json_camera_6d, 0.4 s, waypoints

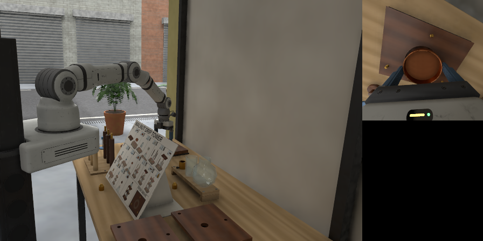R -105 116 1763, -3 98 21, 81 15 -57, 99. Base. Camera 1293, 3 -97 -22
{"arm": {"position": [-0.105, 0.116, 1.763], "rotation": [0.589, -0.151, 0.794, 0.807, 0.146, -0.572], "gripper": 0.099}, "base": [0.000, 0.000, 0.000]}

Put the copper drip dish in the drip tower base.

{"arm": {"position": [-0.108, 0.125, 1.767], "rotation": [0.589, -0.155, 0.793, 0.808, 0.149, -0.570], "gripper": 0.093}, "base": [0.000, 0.000, 0.000]}
